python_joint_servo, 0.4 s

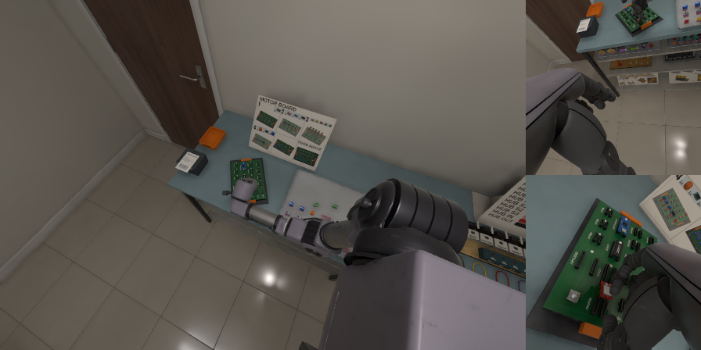R joints 3 5 77 -22 -71 74, 436 -376 60, -5 15 -99, 37 -91 -16, 13, tips 16 26 109, 23 66 110, 5 43 74, -11 40 66, -27 37 60. L joints 4 47 139 74 -100 -6, 346 280 369, -23 8 -97, -55 81 20, 96, tips 15 12 123, 26 -105 124, 5 -106 125, -16 -106 122, -40 -102 103. Torso joints 659. Base. Head -64 60. Camera 189 -60 935, 22 -45 -87, -90 -44 0
right.servo_j([0.059, 0.082, 1.347, -0.390, -1.234, 1.286])
right.gripper.move(0.013)
right.move_thumb(0.016, 0.026, 0.109)
right.move_index(0.023, 0.066, 0.110)
right.move_middle(0.005, 0.043, 0.074)
right.move_ring(-0.011, 0.040, 0.066)
right.move_little(-0.027, 0.037, 0.060)
left.servo_j([0.062, 0.819, 2.431, 1.298, -1.744, -0.097])
left.gripper.move(0.096)
left.move_thumb(0.015, 0.012, 0.123)
left.move_index(0.026, -0.105, 0.124)
left.move_middle(0.005, -0.106, 0.125)
left.move_ring(-0.016, -0.106, 0.122)
left.move_little(-0.040, -0.102, 0.103)
torso.move(0.659)
base.move(0.000, 0.000, 0.000)
head.move(-1.118, 1.049)

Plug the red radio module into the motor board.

right.servo_j([0.153, 0.156, 1.241, -0.199, -1.279, 1.189])
right.gripper.move(0.014)
right.move_thumb(0.015, 0.027, 0.109)
right.move_index(0.023, 0.067, 0.110)
right.move_ring(-0.012, 0.041, 0.066)
left.servo_j([0.063, 0.817, 2.431, 1.298, -1.745, -0.098])
